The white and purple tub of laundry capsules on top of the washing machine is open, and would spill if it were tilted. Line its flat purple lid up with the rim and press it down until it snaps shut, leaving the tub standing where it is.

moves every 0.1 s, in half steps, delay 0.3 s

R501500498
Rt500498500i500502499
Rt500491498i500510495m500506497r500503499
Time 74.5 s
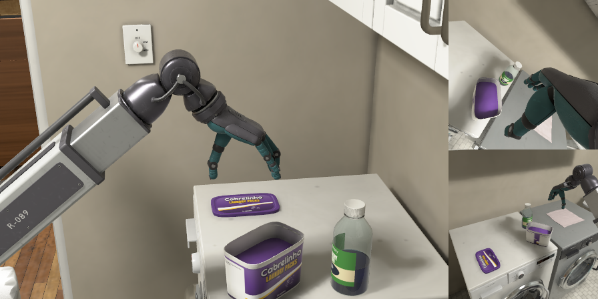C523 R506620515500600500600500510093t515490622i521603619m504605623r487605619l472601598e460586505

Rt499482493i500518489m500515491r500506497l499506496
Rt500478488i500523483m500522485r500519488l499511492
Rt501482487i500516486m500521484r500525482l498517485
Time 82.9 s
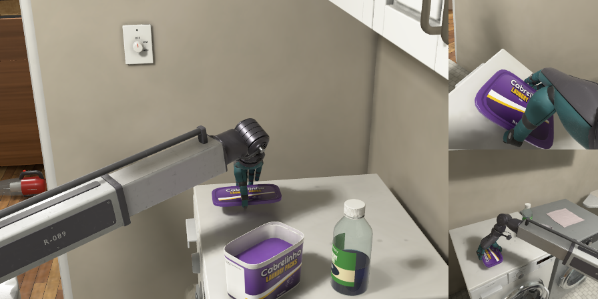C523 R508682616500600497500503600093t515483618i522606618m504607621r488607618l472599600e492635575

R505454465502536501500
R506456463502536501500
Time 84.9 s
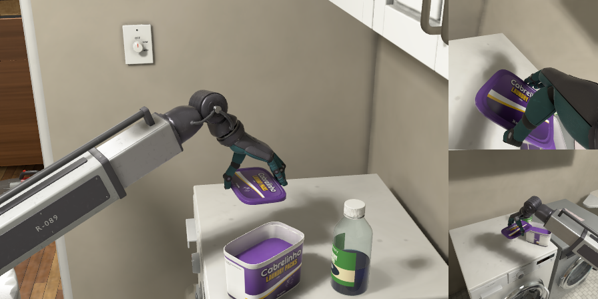C523 R514656574498600501598502522093t515483618i522606618m504607621r488611616l472599600e469615552

R508500452500536500500
R508502452500536500500
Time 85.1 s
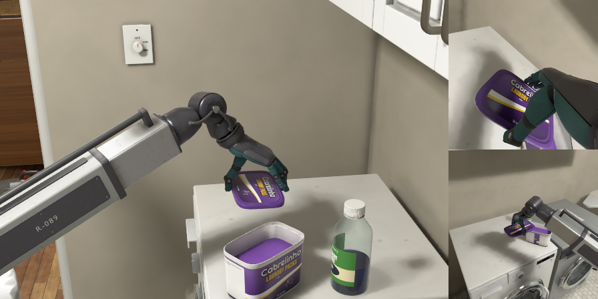C523 R515656568499600501600501505093t515483618i522606618m504607621r488611616l472599600e468615550

R508502452500536500500
R508502450499536502500
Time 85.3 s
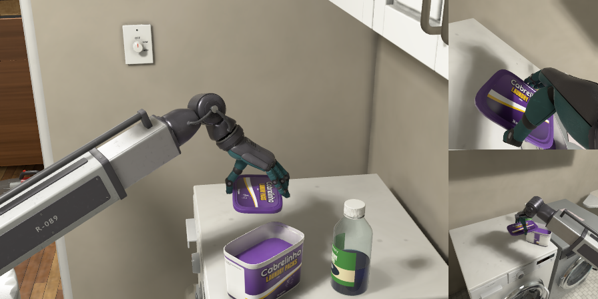C523 R516656563499600501600501491093t515483618i522606618m504607621r488611616l472599600e468615549

R507502447499536502500
R508502445498536499500
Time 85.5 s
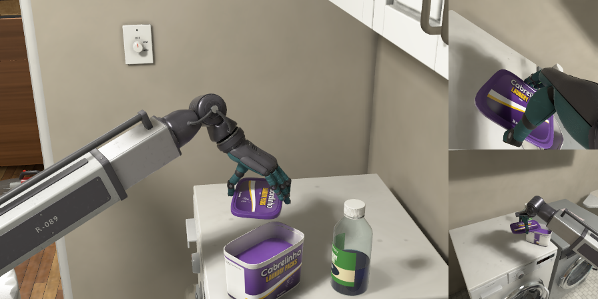C523 R517656558499600502597501477093t515483618i522606618m504607621r488611616l472599600e469615548

R510504442498536499500
R510504439499536502500
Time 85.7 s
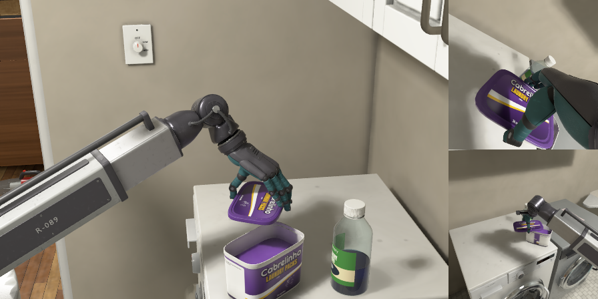C523 R517657554499600502594502467093t515483618i522606618m504607621r488611616l472599600e470615547

R510504439499534502500
R510504442498530499500
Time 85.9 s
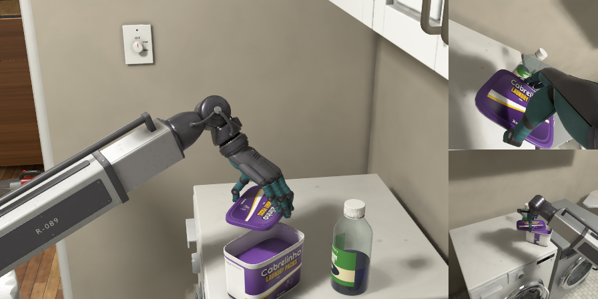C523 R518657546500600502587501451093t515483618i522606618m504607621r488611616l472599600e472616545

R509504443498526499500
R509504448500522500500
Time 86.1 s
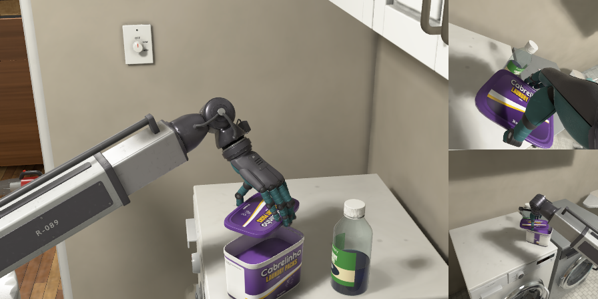C523 R519657540499600502580502440093t515483618i522606618m504607621r488611616l472599600e474616542

R509502455500514500500
R505502465499506502500
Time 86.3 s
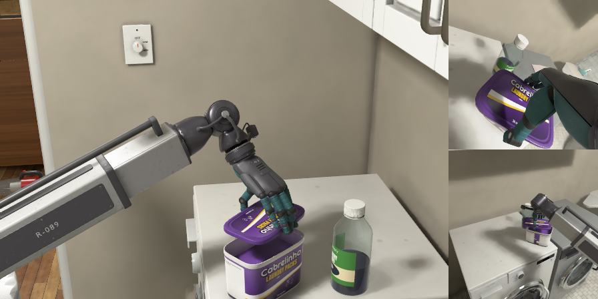C523 R520658534500600502574501433093t515483618i522606618m504607621r488611616l472599600e476616539

R503500478
hold
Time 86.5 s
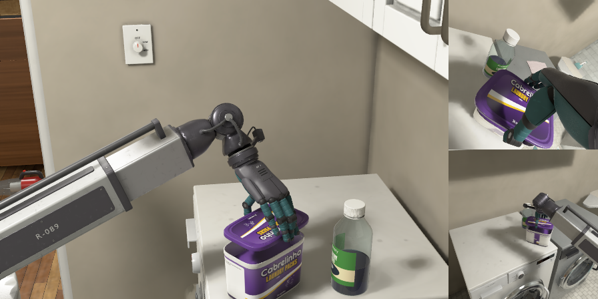C523 R521658529500600502570501428093t515483618i522606618m504607621r488611616l472599600e477617536

hold
hold
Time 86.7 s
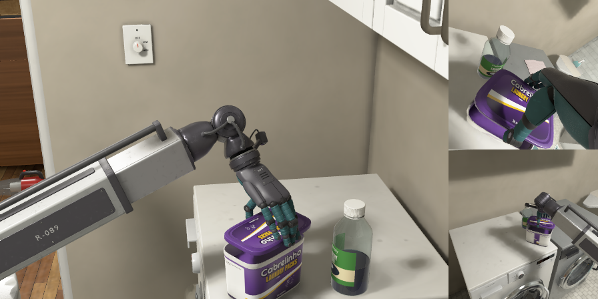C523 R521658526500600502569501428093t515483618i522606618m504607621r488611616l472599600e478617534

hold
R498508506499502497500
R494516515498502496500
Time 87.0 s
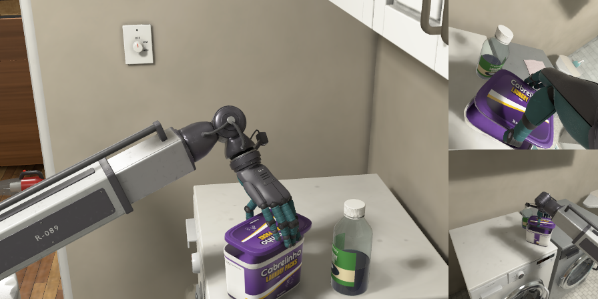C523 R521658526500600501569501428093t515483618i522606618m504607621r488611616l472599600e478617534

R492520519496502495500
R493524517497502493500
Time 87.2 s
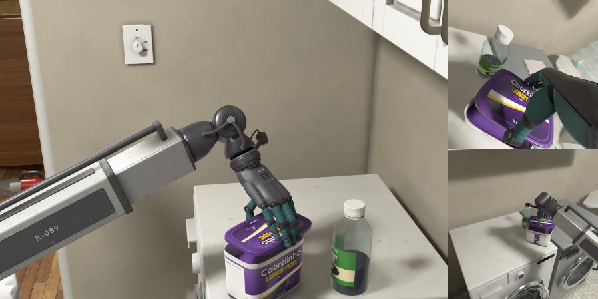C523 R521659527500600501569500427093t515483618i522606618m504607621r488611616l472599600e477617535

R498524511
R501520503
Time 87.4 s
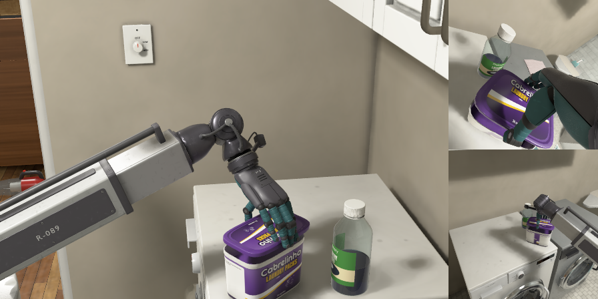C523 R520660529502600500568499427093t515483618i522606618m504607621r488611616l472599600e476619536

R500514500
R501510498
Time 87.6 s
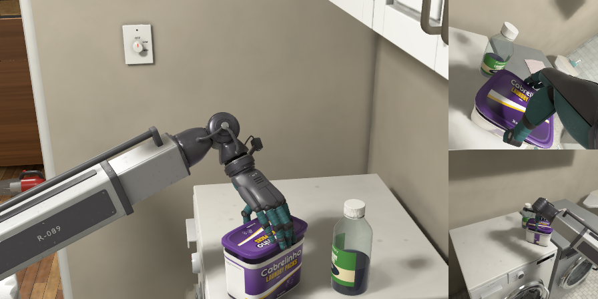C523 R519664531504600499568496427093t515483618i522606618m504607621r488611616l472599600e474623539

R501508498
R501508498
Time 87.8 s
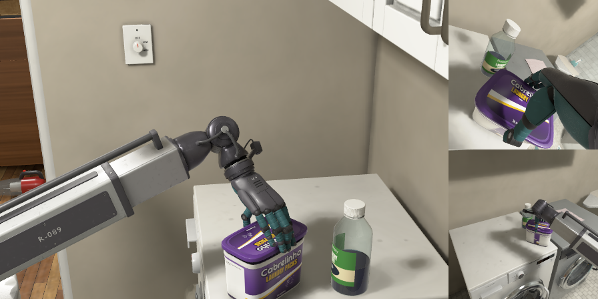C523 R519665531504600499568496426093t515483618i522606618m504607621r488611616l472599600e474624539

R501506498
R502506497
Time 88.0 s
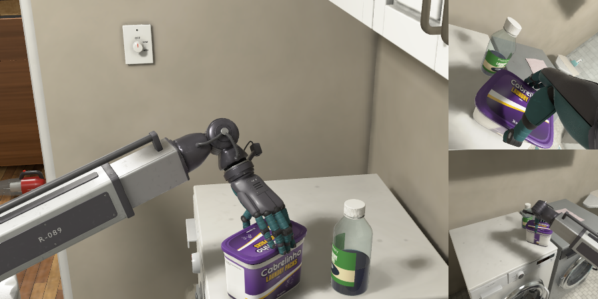C523 R519666531504600499568496426093t515483618i522606618m504607621r488611616l472599600e474625539

R502508497
R501508498
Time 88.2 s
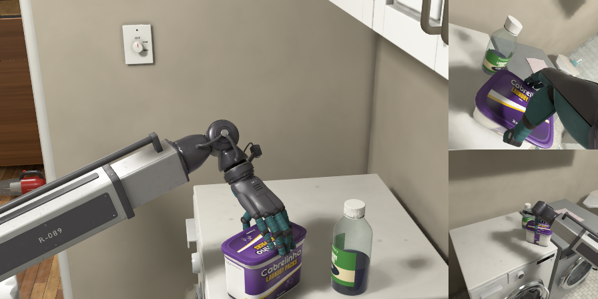C523 R519667531504600499568496427093t515483618i522606618m504607621r488611616l472599600e474625539

hold
hold
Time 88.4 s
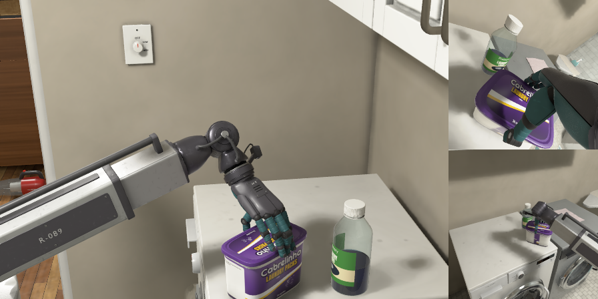C523 R519668531504600499568496427093t515483618i522606618m504607621r488611616l472599600e474626539

R501506498t501507502i499494502m501498501
R501508498t501518505i499489504m501494502r500499501
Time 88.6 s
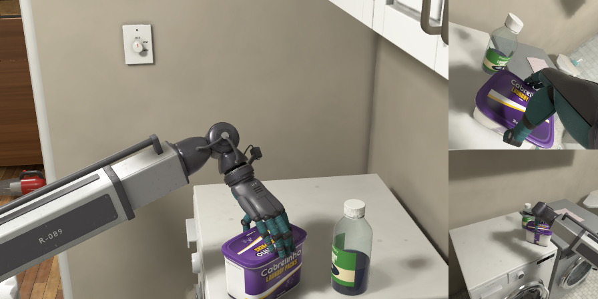C523 R519668531504600499568497427093t515483618i522607618m504607621r488611616l472599600e474626539

R503512499t502530505i498482505m501491502r500497501
R504516498t502533505i499479506m500489502r500496501
R504520498t502534504i499477506m500487503r500496501l500499501
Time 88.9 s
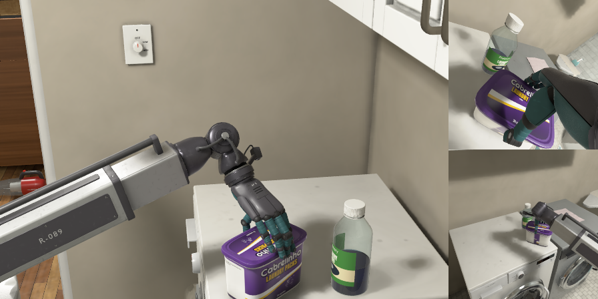C523 R519668531504600499568497427093t515484618i522608617m505607621r488611616l472599600e474627539

R504524498t501535503r500499501l500498501
R503526499t501534503i499475506m499489502
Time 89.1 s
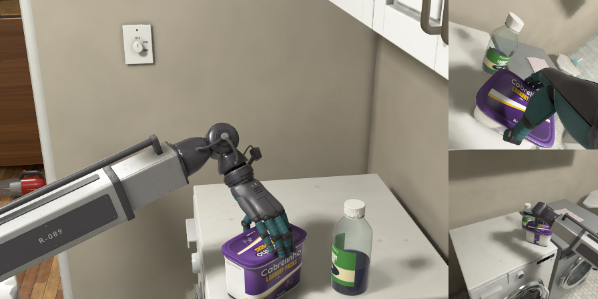C523 R519669531504600499568497427093t515485620i521608617m505607621r488609617l472599600e474627539

R503528499r500499501
R504528498r500496501
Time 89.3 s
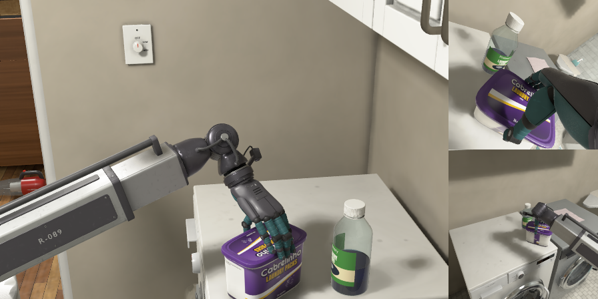C523 R519669531505600499568496427093t515484620i521607618m505606622r488608617l472598600e474627539

hold
R502518497
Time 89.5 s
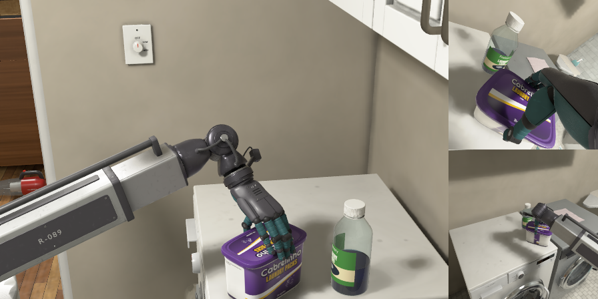C523 R519669531505600499568496427093t515485620i521607617m504606622r488609617l472597601e474628539

R502510497r500498501
R504504498
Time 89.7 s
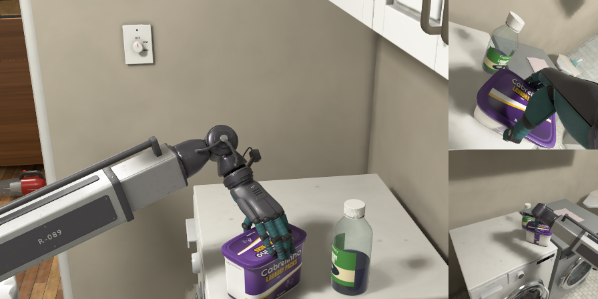C523 R519669531505600499568496427093t515485620i521607617m504606622r488609617l472597601e474628539

R504498498
R502496497
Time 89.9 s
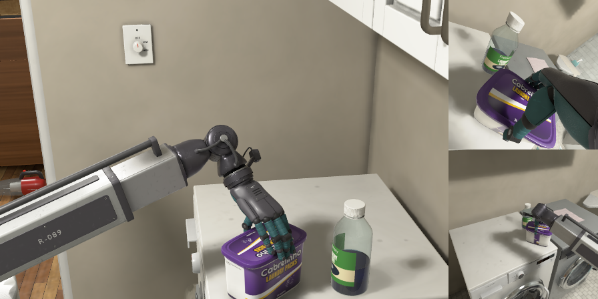C523 R519669531505600499568496427093t516485621i521607617m504606622r488608617l472597601e474628539

R499494497t499533502r500496501
hold
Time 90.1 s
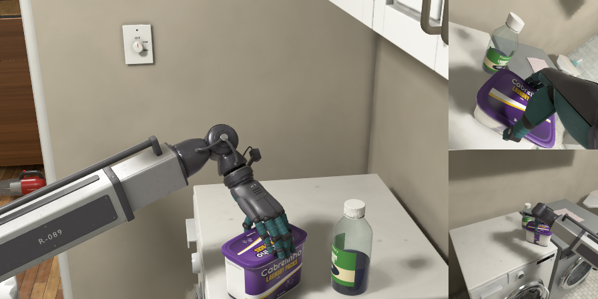C523 R519669531505600499568496427093t516486621i521607617m504607622r488609617l472597601e474627539

R501496498
Rt497533501m501487502r500499501
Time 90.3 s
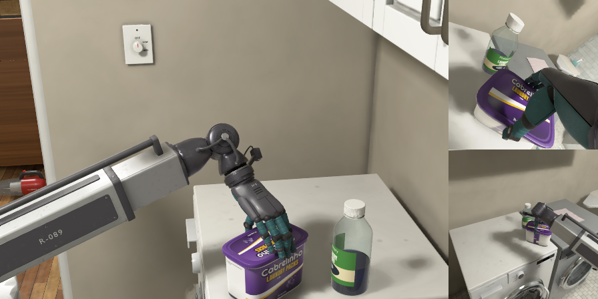C523 R519669531505600499568496427093t518486621i521607617m504607622r488609617l472597601e474627539

hold
hold
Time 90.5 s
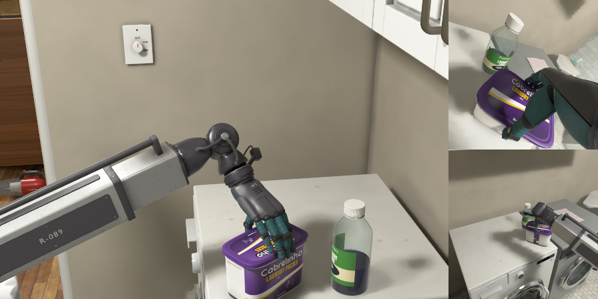C523 R519668531505600499568496427093t517486621i521607617m504607622r488609617l472597601e474627539

R501498498t499516502i500487504m500493501r500498500
R501500498t500499500i500499500m499500500r500499500
Ri500501500r500500499
Rt500499499m500500499r500501499l500501500
Rt500500499m500500499l500501499
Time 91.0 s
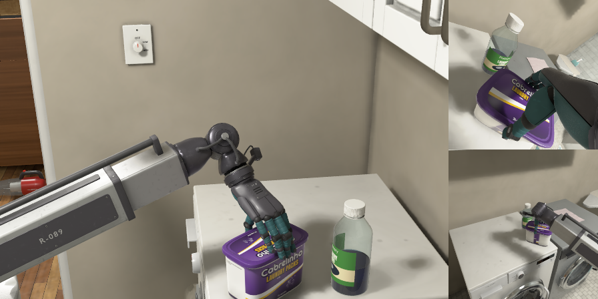C523 R519669531504600499568496427093t518485621i521609617m503609622r488609617l472597601e474627539

R501496498t500500499i500501499m500501499r500502499l500502499
R499486497t499496497i500505497m500505497r500505497l500504498
R498472496t498494495i500507494m501508495r500508495l500511493
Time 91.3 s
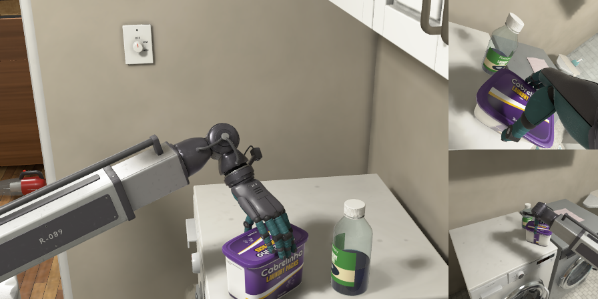C523 R519668531504600499568496427093t518484620i521610616m503609621r487610616l472597601e474627539

R496452495t500493495i500504495m501508494r500510494l501511493
R488436492t497497498i500503497m500504497r500506496
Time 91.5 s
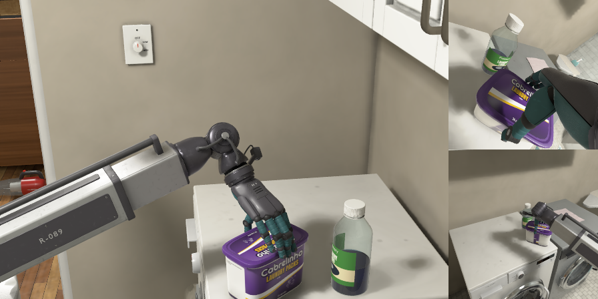C523 R519668531504600499568496427093t518483620i521610616m503610621r487611616l472598600e474626539

R468428483t498499500i500501499m500501499l500505496
R446430473r500499501l499504497
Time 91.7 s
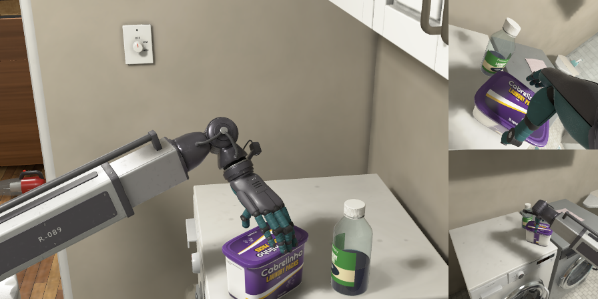C523 R519662531504600499568496427093t517478616i521616612m504616616r487618611l472607595e473621539

R430448464
R425468461r500498502
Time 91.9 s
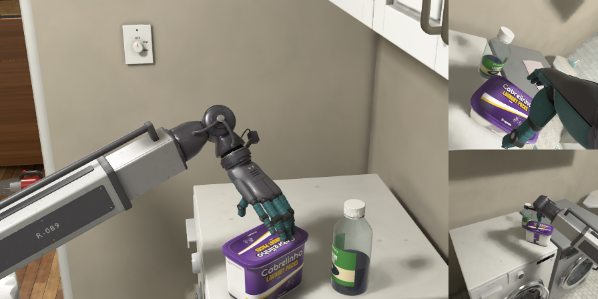C523 R515654529504600499568496427093t514477615i521617611m504618615r487621610l472610592e471615538

R430480464r500498501
R443484471
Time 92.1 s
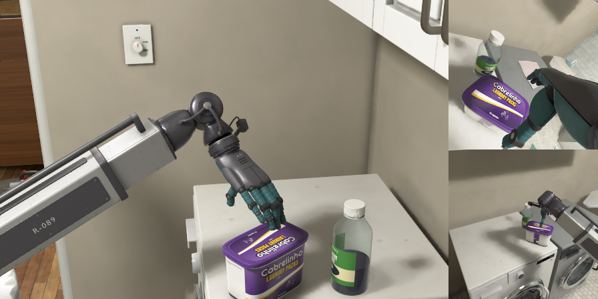C523 R508648526505600499568496427093t515477616i521617611m504618615r487620611l472612590e464610534

R455488477
R466492482
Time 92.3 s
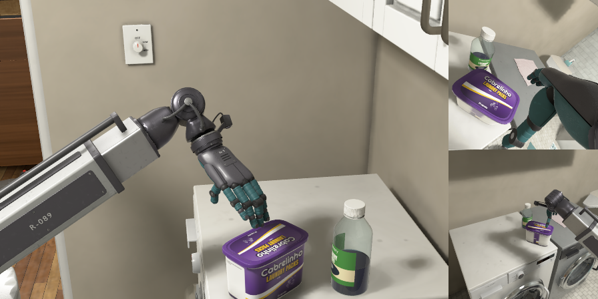C523 R502646523505600499568496427093t515477616i521616611m504618615r487619611l471613590e459609532

R483496489
hold
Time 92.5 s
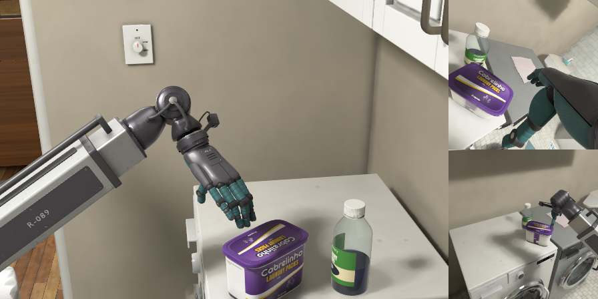C523 R496644520505600499568496427093t515477616i521616611m504618615r487618612l471613590e453608530

R501500498
hold
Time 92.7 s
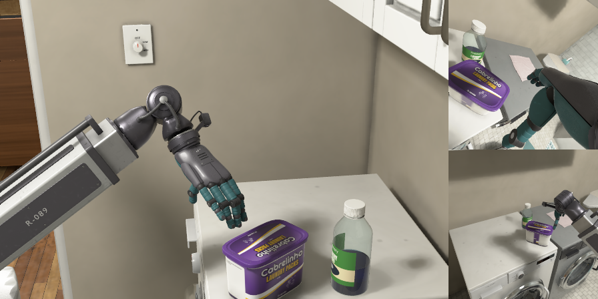C523 R492643519505600499568496427093t515477616i521616611m504618615r487618612l471613590e449608528

hold
hold
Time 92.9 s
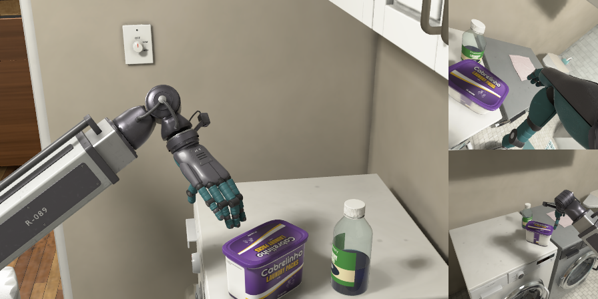C523 R492643518504600499568496427093t515477616i521616611m504618615r487618612l471613590e449607527

R504502498
hold
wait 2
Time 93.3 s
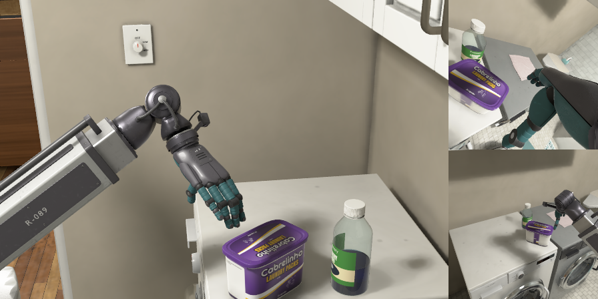C523 R492643518504600499568496427093t515477616i521616611m504618615r487618612l471613590e449607528

hold
hold
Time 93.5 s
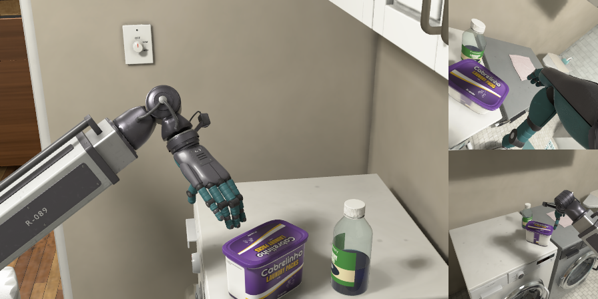C523 R492644518504600499568496427093t515477616i521616611m504618615r487618612l471613590e449607527

hold
hold
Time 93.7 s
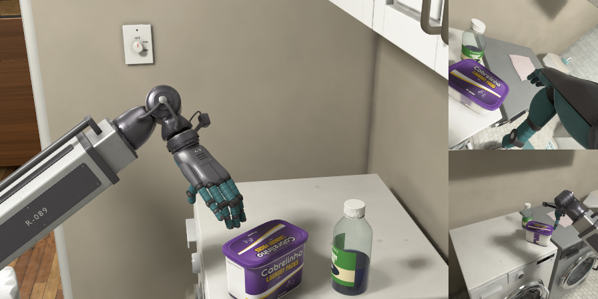C523 R492644518504600499568496427093t515477616i521616611m504618615r487618612l471613590e449607527

hold
hold
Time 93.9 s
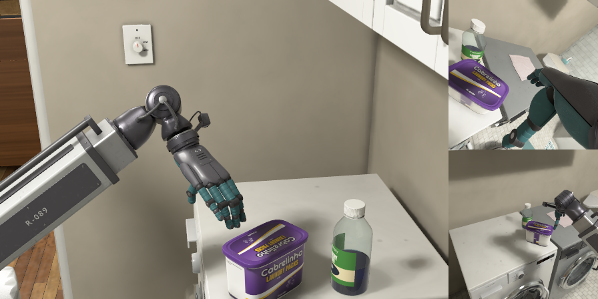C523 R492644518504600499568496427093t515477616i521616611m504618615r487618612l471613590e449607527

hold
